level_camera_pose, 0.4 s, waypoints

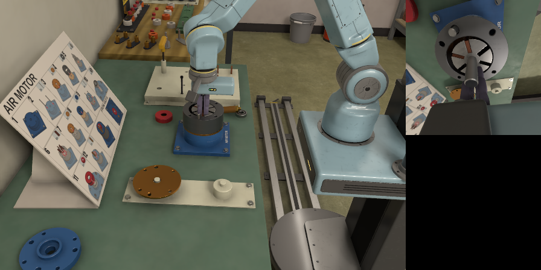R 8 483 795, 0 100 0, 100 0 -5, 4. Base. Camera 574, 1 58 81, 100 -2 0
R502621449500600500600500495004 B500500500

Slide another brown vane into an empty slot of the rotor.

R502621449500600500600500495019
